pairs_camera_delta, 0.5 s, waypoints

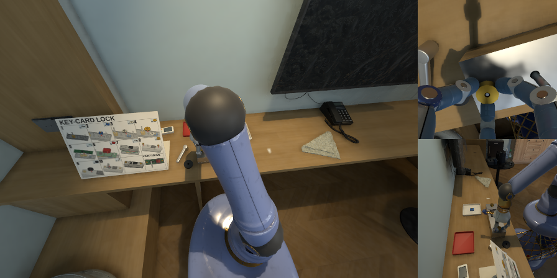R -41 48 755, 0 62 79, 77 50 -39, 23, tips 0 -20 147, 16 10 147, -16 10 147. Camera 701, 0 -63 -78

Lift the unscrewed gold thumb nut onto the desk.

position x=+0 y=+1 z=+0 rotation rx=-0.5 ry=-30.1 rz=-37.6 grip=-17 thumb thumb_x=+0 thumb_y=+10 thumb_z=-5 index index_x=-13 index_y=-8 index_z=-8 middle middle_x=+13 middle_y=-8 middle_z=-8
